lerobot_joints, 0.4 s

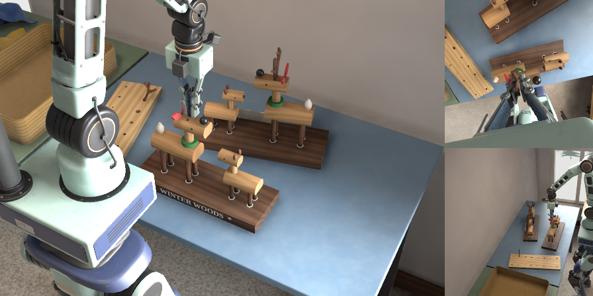R joints 7 7 0 133 2 40 -10, 352 -34 265, -1 2 -100, 2 -100 -2, 7. Torso joints 425. Base. Camera -602 -708 1208, 63 38 -68, 51 -86 -2
{"j1.pos": 7.2, "j2.pos": 7.1, "j3.pos": 0.0, "j4.pos": 133.3, "j5.pos": 2.0, "j6.pos": 40.2, "j7.pos": -10.0, "grip.pos": 5, "t1.pos": 424.5, "forward.pos": 0.0, "left.pos": 0.0, "turn_left.pos": 0.0}

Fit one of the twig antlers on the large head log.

{"j1.pos": 7.3, "j2.pos": 6.7, "j3.pos": -0.1, "j4.pos": 133.6, "j5.pos": 2.0, "j6.pos": 40.3, "j7.pos": -10.1, "grip.pos": 16, "t1.pos": 423.9, "forward.pos": -0.1, "left.pos": 0.1, "turn_left.pos": 0.0}
